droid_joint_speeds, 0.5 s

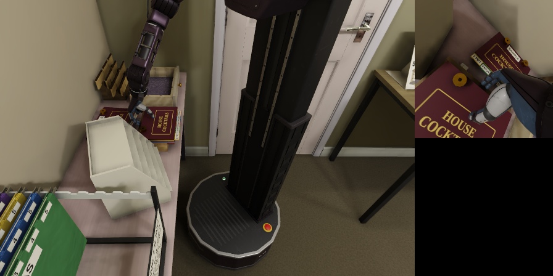R joints 9 48 -58 75 33 -43 73, 296 -304 813, -38 25 -89, 74 -50 -45, 60, tips 12 3 104, 20 76 105, 5 76 106, -8 34 56, -18 33 50. Torso joints 917. Base. Camera 535 455 1466, -42 -57 -70, -82 57 3

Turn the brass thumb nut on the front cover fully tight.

[-0.12, 0.15, 0.01, 0.29, -0.38, 0.16, -0.02, 0.25, 0.000, 0.000, 0.000, 0.000, 0.000, 0.000, 0.000, 0.000, 0.000, 0.000, 0.000, 0.000, 0.000, 0.000, 0.000, 0.000, 0.000, 0.000, 0.000]
